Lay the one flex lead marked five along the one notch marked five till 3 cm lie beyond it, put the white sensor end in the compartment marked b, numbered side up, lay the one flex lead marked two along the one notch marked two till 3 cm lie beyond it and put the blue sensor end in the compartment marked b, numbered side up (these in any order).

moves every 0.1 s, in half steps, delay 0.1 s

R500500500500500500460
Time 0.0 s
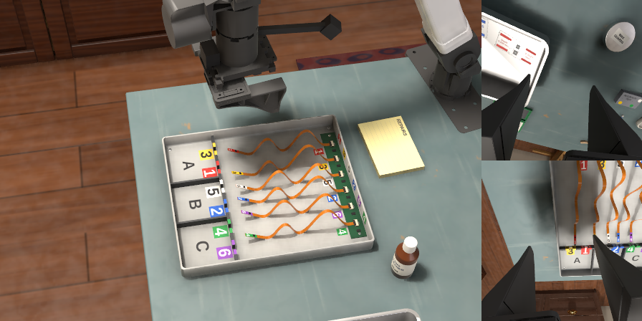C553 R508726451500600500535500406075 L560729312499600500535500406075

R498504490498502504460
R495512472496502510460
R491522452493504518470
R488532432491506526500
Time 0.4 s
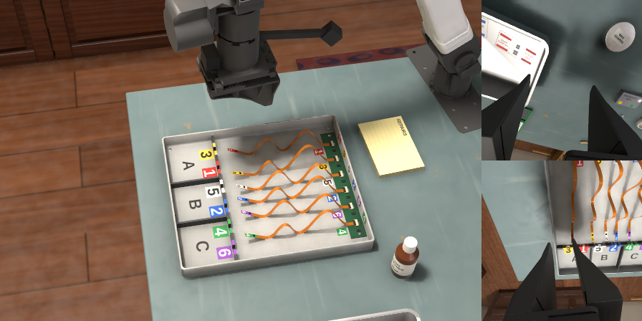C553 R507728448496600498534499406015 L560729312499600500535500406075

R486540420489510530500
R485546415489510532500
R482548425491508530500
R482548439491508528500
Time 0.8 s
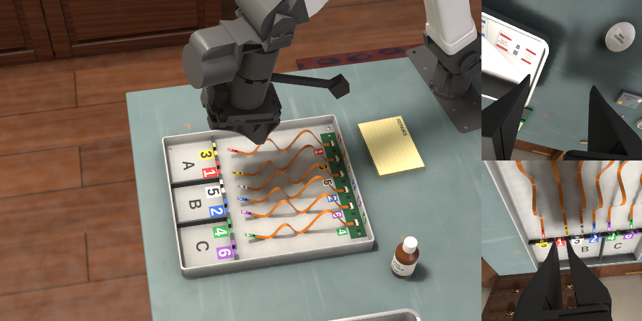C553 R504737432475596492529499404013 L560729312499600500535500406075

R483546457491506524500
R485540472493506518500
R488530484496504512500
R492518492498502508500
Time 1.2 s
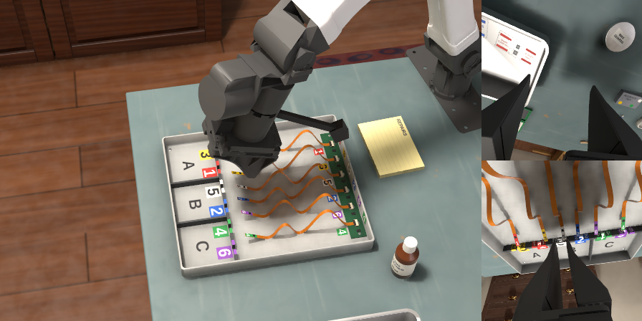C553 R501744426464593489526499403013 L560729311499600500535500406075

R496510498
hold
R498502498
hold
R498500500500502502500
hold
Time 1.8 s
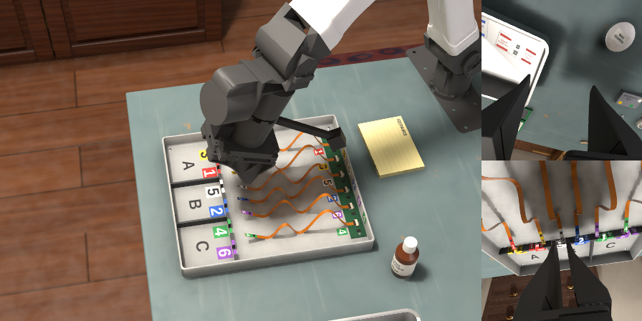C553 R501746425462592489525499403013 L560729312499600500535500406075

R500500500
R494506498500500500500
R486514494
R484520492502498498500
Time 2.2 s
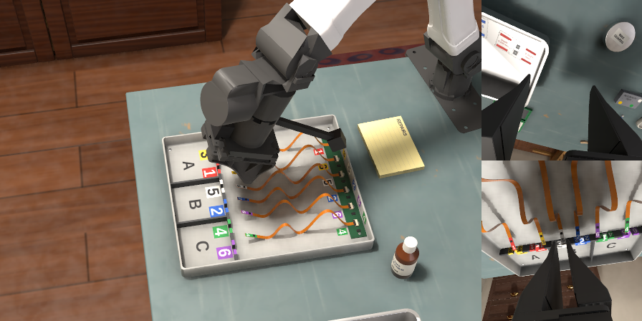C553 R500746425461592489525499403013 L560729311499600500535500406075

R486522494
R490516496
R494510498
R496504500
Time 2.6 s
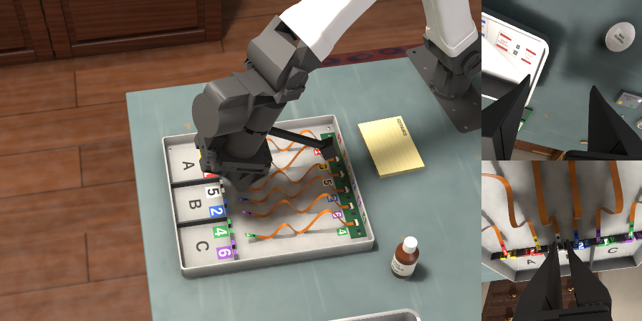C553 R498750424462592490525499403013 L560729311499600500535500406075

hold
hold
R498502498500500500487
hold
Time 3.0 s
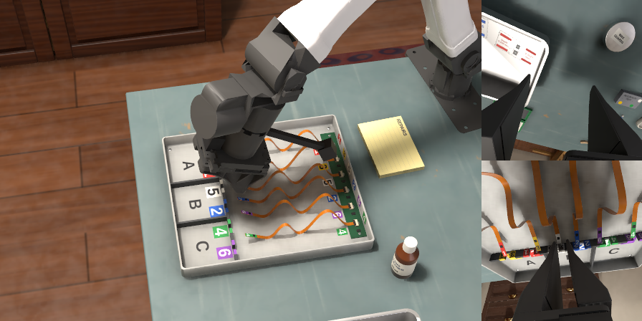C553 R497750424462592490525500403013 L560729312499600500535500406075

hold
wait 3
R486486500502502494500
R470476501502504490500
R450480500502504486500
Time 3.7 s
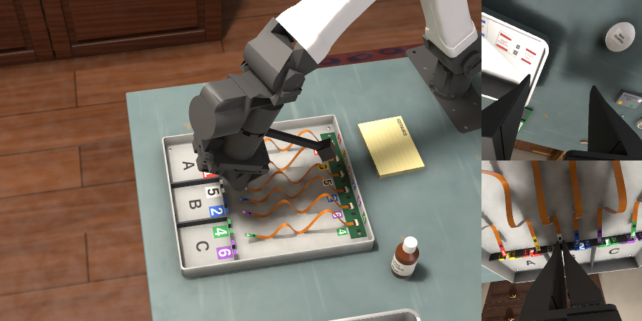C553 R497749424463592490525500403004 L560729311499600500535500406075

R440494500505506482500
R442508500505506482500
R456514501502504486500
R472514501502502490500
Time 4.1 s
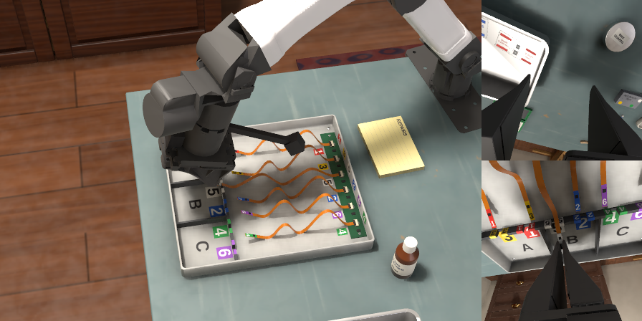C553 R486747424472596493521500402004 L560729312499600500535500406075

R484510500
hold
R498504498500500498500
hold
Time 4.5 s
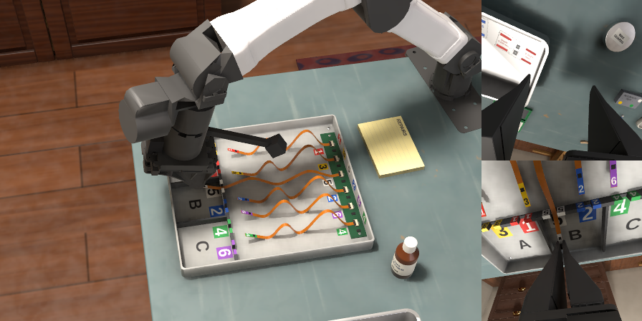C553 R482749424475597495520500402004 L560729311499600500535500406075

hold
hold
R494506502
R488512502
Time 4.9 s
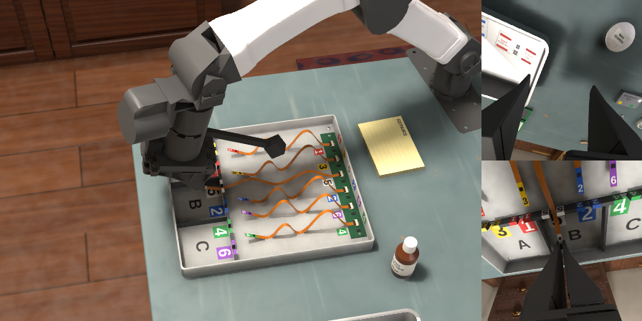C553 R482749424476597495520500402004 L560729311499600500535500406075

R482514501
R480512499
R482512499
R486512498498500500500
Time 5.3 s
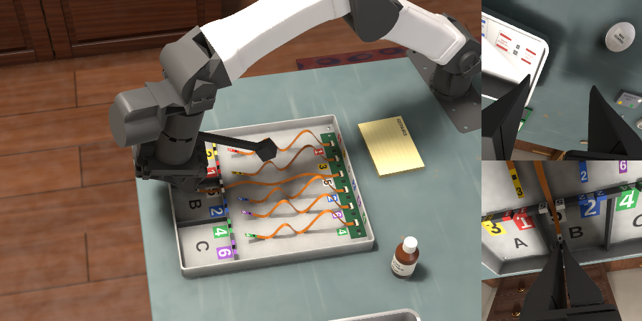C553 R478752424476597495520500402004 L560729311499600500535500406075

hold
R498506498
hold
R498504500
hold
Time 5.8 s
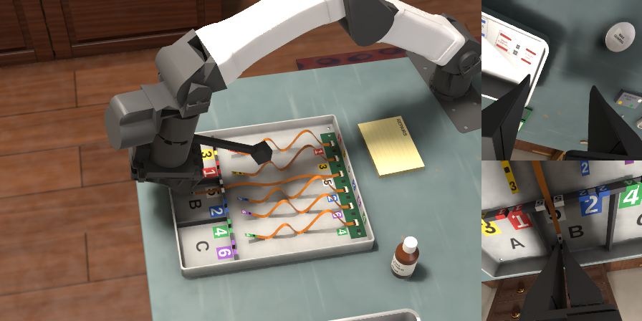C553 R477753424476597494520499402004 L560729312499600500535500406075

hold
R500500500500500500500
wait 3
R500502500500500500510
R500502500500500500509
hold
hold
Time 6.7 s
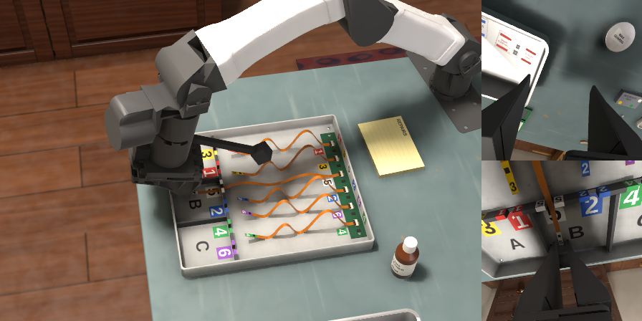C553 R477753424476597494520499402013 L560729311499600500535500406075

hold
hold
R508482498500500502500
R520464497498500506500
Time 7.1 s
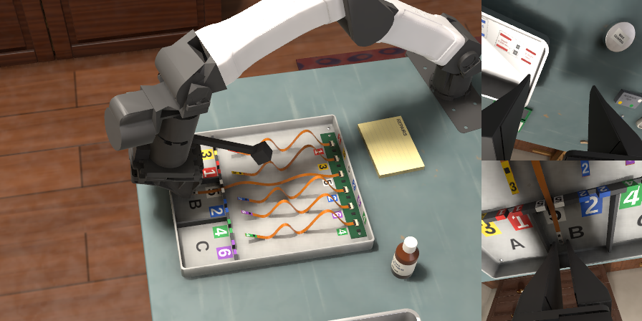C553 R478752423476597494520499402013 L560729311499600500535500406075

R546450495498500508500
R570448490498500510500
R582460486498500512500
R580478486498500512500
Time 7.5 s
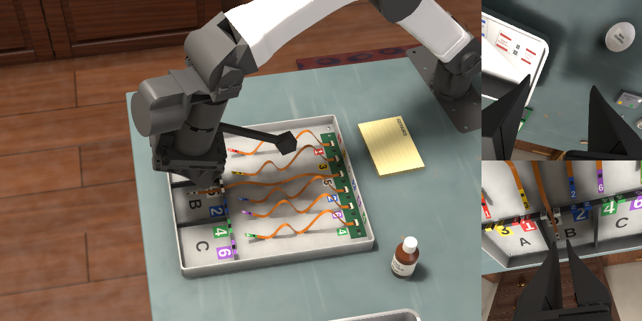C553 R489743422470595493520499402013 L560729312499600500535500406075

R564498490498500510500
R548510491
R530514495500500504500
R516510498
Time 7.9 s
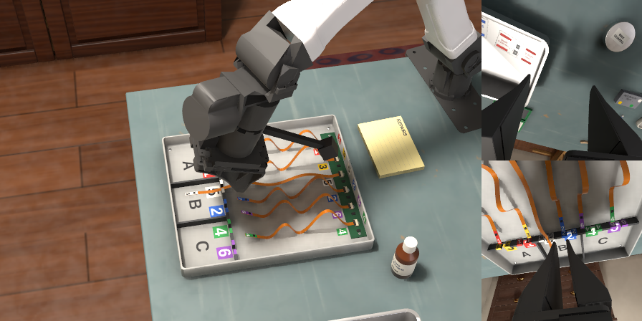C553 R498744420466594492520499402013 L560729311499600500535500406075

R506506500
hold
hold
hold
R494510496500502502500
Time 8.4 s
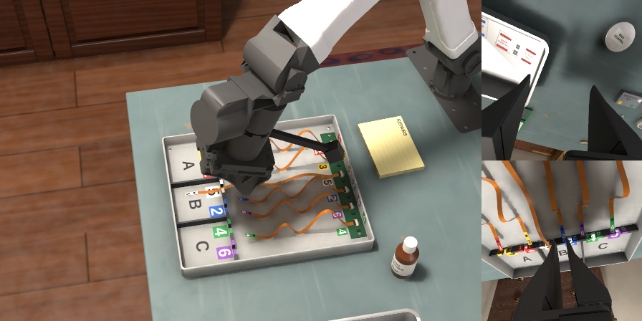C553 R500745420466594492521499402013 L560729311499600500535500406075

R490522494
R488528494
R492526496
R494516498
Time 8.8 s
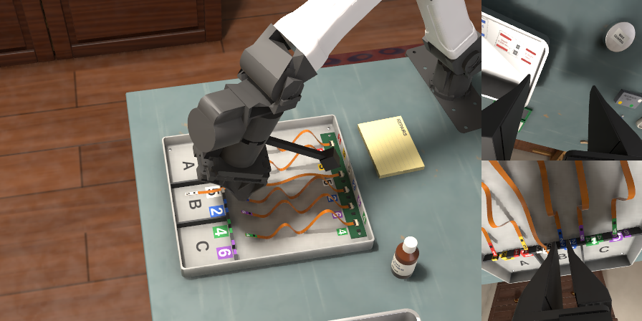C553 R498749419465593492520499402013 L560729311499600500535500406075

R498510500
hold
hold
R498502500
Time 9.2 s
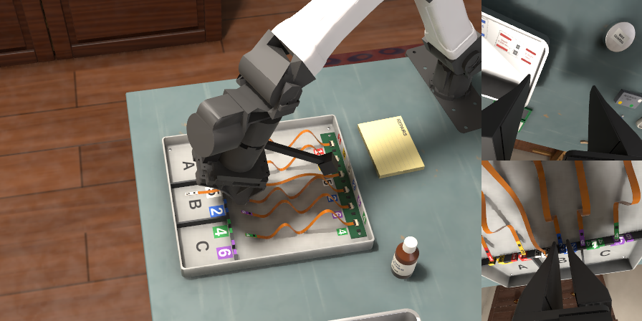C553 R498751419465593492520499402013 L560729311499600500535500406075

R498502500500500500487
hold
hold
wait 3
R486488496502500498500
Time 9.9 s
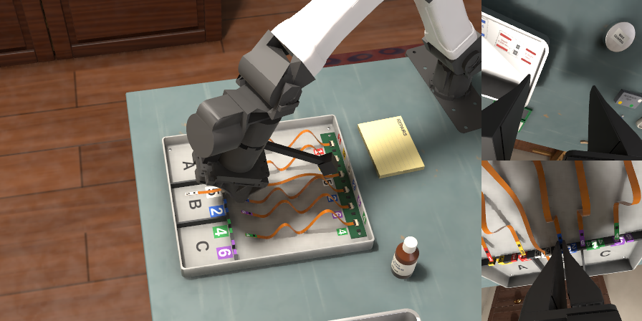C553 R498751419465593492520499402004 L560729311499600500535500406075

R472476491502498496500
R454480485502496494500
R447494482502496492500
R448506484502496492500
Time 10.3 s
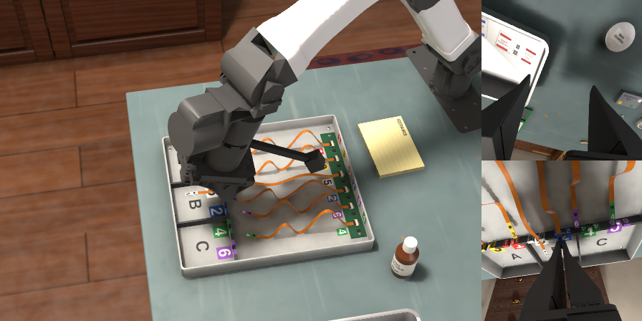C553 R492748417467594492521500402004 L560729311499600500535500406075

R460512489
R474512493500498494500
R484508498500498496500
R492504498
